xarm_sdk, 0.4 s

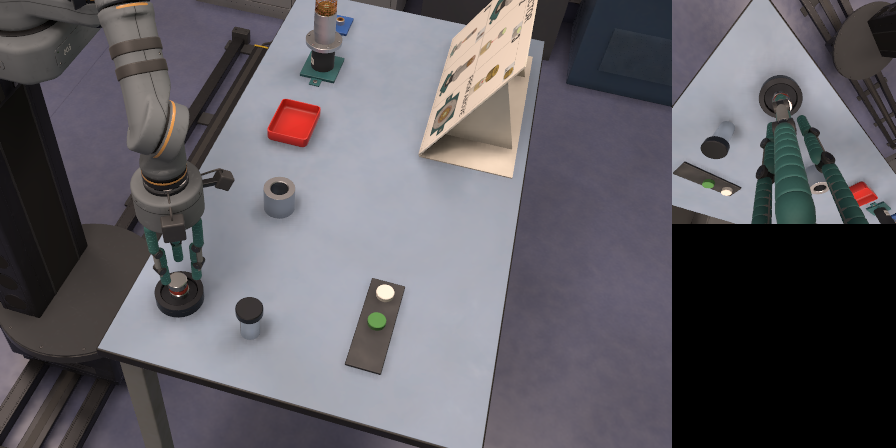R 493 -325 934, 1 -1 -100, -100 0 -1, 41. Camera 876 -981 1904, -13 64 -75, 96 27 6
arm.set_servo_cartesian([492.9, -325.4, 934.2, -179.5, -0.6, -89.8])
arm.set_gripper_position(271)

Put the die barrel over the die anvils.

arm.set_servo_cartesian([529.4, -247.2, 950.3, -179.6, 0.0, -99.7])
arm.set_gripper_position(537)
